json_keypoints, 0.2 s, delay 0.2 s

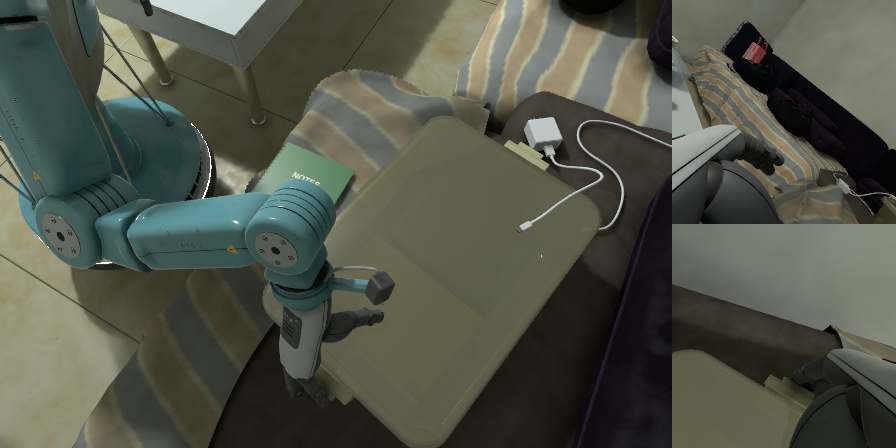R 428 -661 145, 48 -11 -87, -77 -53 -36, 96, tips 15 -13 123, 21 111 122, 4 106 125. L 295 104 139, 42 -90 -13, -91 -42 2, 96, tips 15 12 123, 21 -106 124, 4 -106 125. Camera 417 -763 714, 7 44 -89, 96 -27 -6
{"right": {"points": [370.1, -648.0, 249.7, 472.5, -630.5, 166.2, 383.5, -692.1, 124.6], "thumb": [15.2, -12.7, 122.6], "index": [20.9, 110.7, 122.2], "middle": [4.0, 106.2, 125.4]}, "left": {"points": [244.8, 212.3, 155.4, 242.3, 79.8, 140.6, 347.4, 128.9, 138.3], "thumb": [15.1, 11.9, 123.1], "index": [21.2, -105.6, 124.3], "middle": [4.1, -106.1, 125.3]}}

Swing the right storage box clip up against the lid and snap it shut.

{"right": {"points": [414.5, -639.2, 253.0, 485.6, -629.8, 142.1, 392.6, -687.9, 132.2], "thumb": [15.2, -12.6, 122.6], "index": [21.9, 100.7, 126.2], "middle": [3.9, 106.0, 125.0]}, "left": {"points": [245.3, 211.9, 155.3, 242.7, 79.5, 140.5, 347.8, 128.5, 138.1]}}
